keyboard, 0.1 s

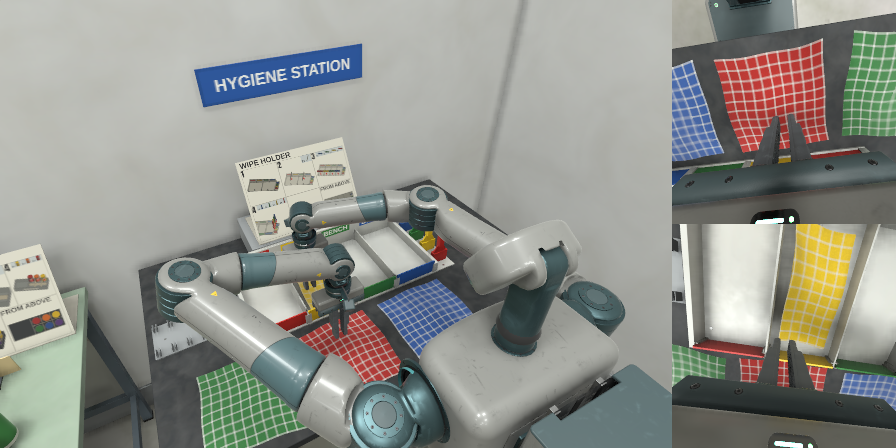R -116 876 862, 0 100 0, 89 0 46, 14. L -22 876 678, 0 100 0, -89 0 -45, 14. Base. Camera 982, -2 60 80, 100 4 0

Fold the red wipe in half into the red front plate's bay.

B -22 -1 0.1
